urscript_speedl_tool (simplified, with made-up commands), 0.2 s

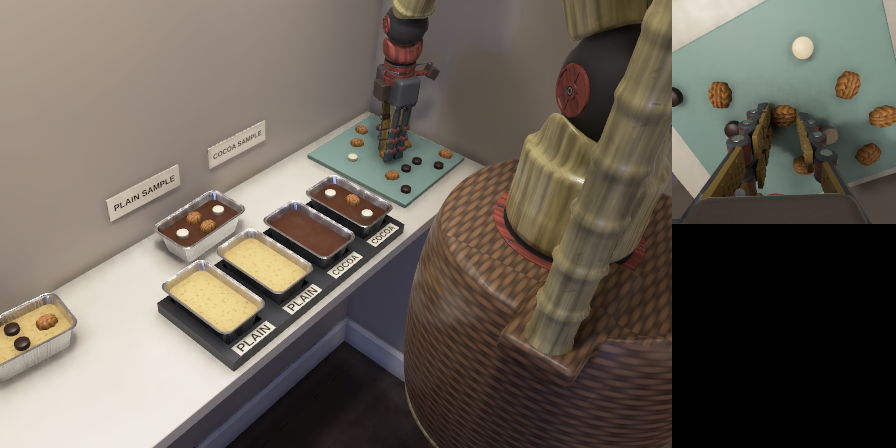R 166 758 1182, 0 100 0, -48 0 88, 28. Base. Camera 796, 4 64 77, 100 -7 0

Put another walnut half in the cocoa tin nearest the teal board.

speedl(in_tool([0.034, -0.028, -0.126, -0.02, 0.02, -0.04]), a=5)
rq_move(206)
set_base([0.000, 0.000, 0.00])
